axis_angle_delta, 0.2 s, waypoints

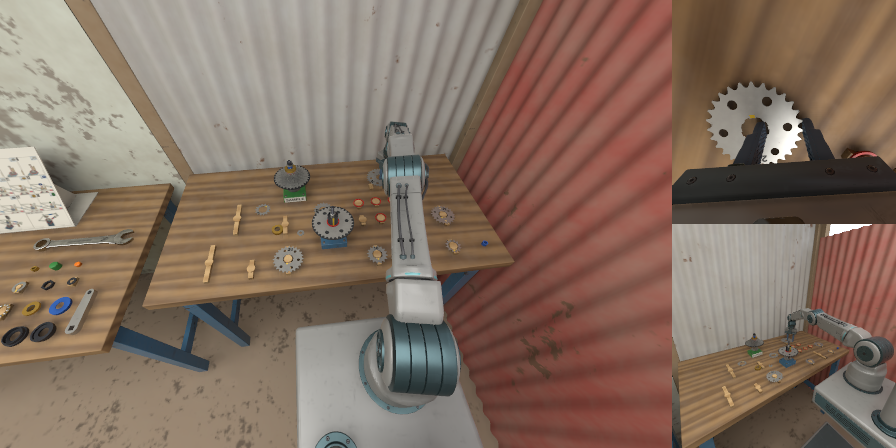R 758 -167 16, 0 0 -100, -86 -51 0, 44. Base. Head -7 52. Camera -1 141 729, 61 -7 -79, -12 -99 0

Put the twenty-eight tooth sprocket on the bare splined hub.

position: -0.1 0.4 3.0; rotation: 0.00 0.00 1.00 6.0; gripper: 3.2
base: 0.0 0.0 0.0
